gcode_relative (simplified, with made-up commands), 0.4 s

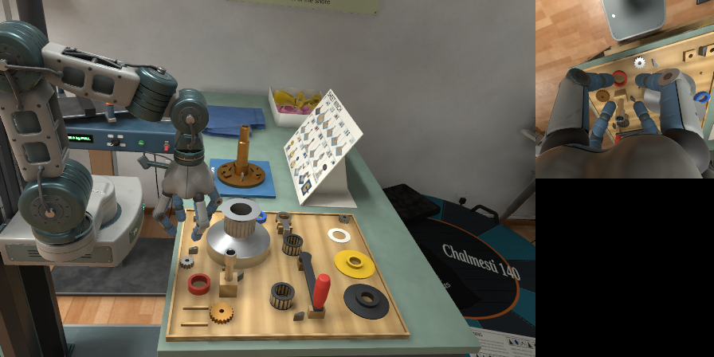R 318 -137 1010, 0 -1 -100, 87 49 0, 54, tips 0 -37 158, 36 0 158, 0 36 157, -36 0 158. Base. Camera 374 -851 1550, 13 86 -50, 99 -9 10

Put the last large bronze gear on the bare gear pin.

G91 G1 X19.9 Y-85.6 Z-35.7 A0.6 B-0.1 C-3.1 S53.9
